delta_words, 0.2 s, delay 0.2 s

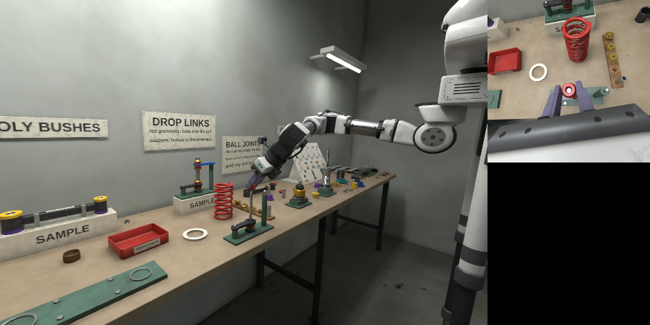R 33 197 773, -51 76 40, 62 0 79, 27. Base. Camera 1119, 0 15 99, 100 -2 0

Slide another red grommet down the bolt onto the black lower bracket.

R down 77 close 27 B500500500
